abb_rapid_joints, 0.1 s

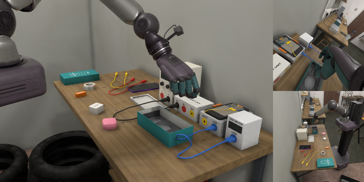R joints -18 61 -60 110 49 18 43, 457 -303 128, 19 -4 -98, -16 -99 1, 13, tips 17 27 107, 18 67 108, 6 43 74, -10 41 66, -21 39 59. Torso joints 791. Base. Camera -146 -692 408, 67 65 -35, 70 -72 0
MoveAbsJ [-18.4,60.6,-60.1,109.5,48.6,17.5,43.0], vmax, fine, tool0;
g_MoveTo 12.9;
Set_thumb [17.2,27.3,106.8];
Set_index [17.5,67.0,107.9];
Set_middle [6.2,43.4,73.8];
Set_ring [-9.7,40.6,66.0];
Set_little [-21.4,39.3,59.0];
Set_torso [791.0];
Set_base [0.0,0.0,0.0];

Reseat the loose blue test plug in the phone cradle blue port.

MoveAbsJ [-15.3,62.4,-57.8,107.2,49.6,16.7,43.0], vmax, fine, tool0;
g_MoveTo 6.7;
Set_thumb [18.2,33.3,104.8];
Set_index [18.5,61.0,105.9];
Set_middle [6.3,44.0,73.1];
Set_ring [-9.8,40.6,65.4];
Set_little [-20.8,39.3,58.4];
Set_base [0.1,0.1,0.0];
